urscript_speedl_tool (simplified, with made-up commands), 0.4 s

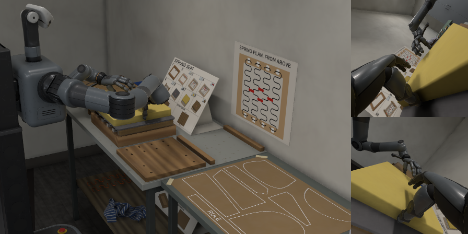R -153 844 2165, -20 89 41, -39 -46 80, 88, tips 17 -5 124, 28 100 125, 6 100 125, -13 40 66. L -246 840 2344, 69 71 -12, -57 64 52, 90, tips 17 7 123, 28 -100 125, 6 -100 125, -17 -100 121. Base. Camera 960, 0 38 93, 100 -1 0

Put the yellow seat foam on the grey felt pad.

right: speedl(in_tool([-0.001, -0.051, -0.027, 0.00, 0.00, 0.00]), a=5)
right: rq_move(24)
right: set_thumb([-0.003, -0.004, 0.000])
right: set_index([0.000, 0.000, 0.000])
right: set_middle([0.000, 0.000, 0.000])
right: set_ring([0.000, 0.000, 0.000])
left: speedl(in_tool([-0.030, 0.043, -0.026, 0.00, 0.00, 0.00]), a=5)
left: rq_move(22)
left: set_thumb([0.000, 0.000, 0.000])
left: set_index([0.000, 0.000, 0.000])
left: set_middle([0.000, 0.000, 0.000])
left: set_ring([0.000, 0.000, 0.000])
set_base([0.000, 0.000, 0.000])
